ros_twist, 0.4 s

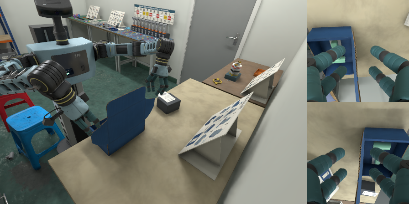R 615 -178 1046, 10 31 -95, -99 -1 -10, 36, tips 19 -26 131, 19 26 131, -19 26 131, -19 -26 131. L 612 185 1045, 10 -31 -95, 99 0 10, 36, tips 19 26 131, 19 -26 131, -19 -26 131, -19 26 131. Base. Camera 1042 -346 1460, -52 63 -58, 74 67 7

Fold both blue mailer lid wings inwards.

right_twist: {linear: {x: 0.000, y: 0.023, z: -0.043}, angular: {x: 0.00, y: 0.11, z: 0.00}}
right_gripper: {position: 0.027}
right_thumb: {thumb_x: 0.000, thumb_y: 0.013, thumb_z: 0.000}
right_index: {index_x: 0.000, index_y: -0.011, index_z: 0.000}
right_middle: {middle_x: 0.000, middle_y: -0.012, middle_z: -0.001}
right_ring: {ring_x: 0.000, ring_y: 0.011, ring_z: 0.000}
left_twist: {linear: {x: -0.001, y: -0.017, z: -0.032}, angular: {x: 0.00, y: 0.10, z: 0.00}}
left_gripper: {position: 0.027}
left_thumb: {thumb_x: 0.000, thumb_y: -0.013, thumb_z: 0.000}
left_index: {index_x: 0.000, index_y: 0.010, index_z: 0.000}
left_middle: {middle_x: 0.000, middle_y: 0.014, middle_z: 0.001}
left_ring: {ring_x: 0.000, ring_y: -0.013, ring_z: 0.001}
cmd_vel: {linear: {x: 0.000, y: 0.000}, angular: {z: 0.000}}
